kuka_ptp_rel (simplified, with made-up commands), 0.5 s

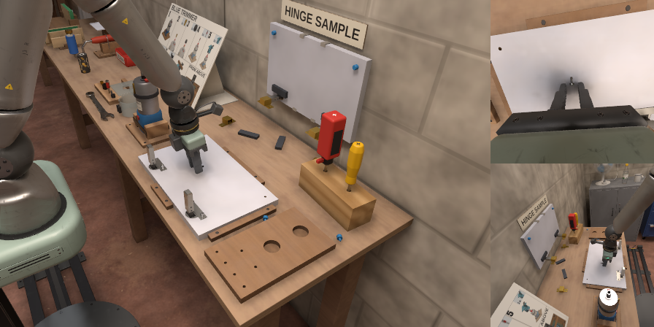R joints 11 20 7 131 -5 22 2, 443 -36 31, 14 0 -99, -5 -100 0, 22. Torso joints 450. Camera 90 -778 624, 46 67 -58, 83 -56 1

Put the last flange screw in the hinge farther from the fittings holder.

PTP_REL {A1 -0.02, A2 0.28, A3 0.04, A4 -0.03, A5 -0.20, A6 -0.25, A7 -0.23}
GRIP(0.4)
